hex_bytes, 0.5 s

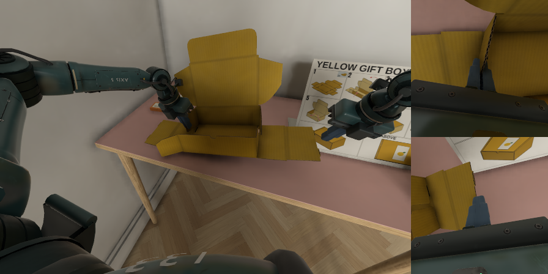R 342 307 359, -9 90 42, 94 22 -26, 0. L -69 386 518, 35 93 15, 82 -22 -52, 2. Base. Head 24 41. Camera 434, 0 65 76, 100 0 0

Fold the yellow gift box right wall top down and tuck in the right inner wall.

720729AC694B7F97ECFFF80580180E7F780D800FFF800800800800800
